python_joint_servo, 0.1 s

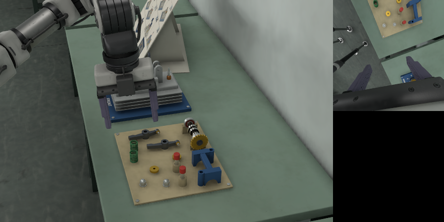R joints -21 103 65 126 69 98 8, 496 -259 1123, 6 -7 -100, 89 -45 9, 85. Torso joints 684. Base. Camera 82 -1001 1695, 47 69 -55, 83 -56 -1
arm.servo_j([-0.372, 1.800, 1.138, 2.203, 1.204, 1.718, 0.134])
arm.gripper.move(0.085)
torso.move(0.684)
base.move(0.000, 0.000, 0.000)

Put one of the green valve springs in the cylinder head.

arm.servo_j([-0.472, 1.759, 1.195, 2.282, 1.284, 1.716, 0.363])
arm.gripper.move(0.078)
torso.move(0.682)
